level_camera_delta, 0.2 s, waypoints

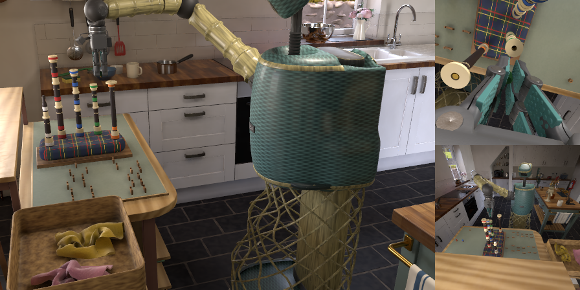R -456 404 1823, 0 100 0, -33 -1 94, 8. Base. Camera 741, 0 36 93, 100 -1 0

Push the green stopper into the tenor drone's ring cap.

R497501499500500500492 B500500500
